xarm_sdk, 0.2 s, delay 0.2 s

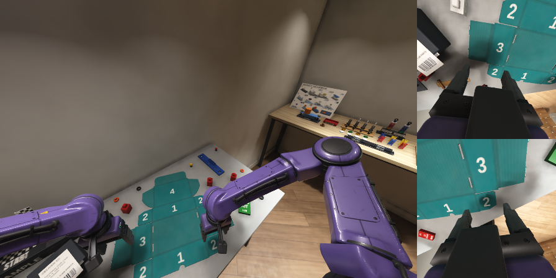R 339 -113 87, -1 3 -100, 1 -100 -3, 74. L 390 215 130, 0 -3 -100, 0 -100 3, 74. Base. Camera 134 -25 687, 77 -24 -58, -30 -95 0
right.set_servo_cartesian([338.6, -113.1, 87.3, -178.2, 0.3, 0.5])
right.set_gripper_position(669)
left.set_servo_cartesian([390.1, 214.9, 129.8, 178.2, 0.0, 0.1])
left.set_gripper_position(669)
base.move(0.0, 0.0, 0.0)

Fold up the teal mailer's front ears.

right.set_servo_cartesian([338.4, -114.7, 85.7, -178.0, 0.2, 0.5])
left.set_servo_cartesian([336.6, 171.2, 92.7, 177.8, 0.2, 0.7])
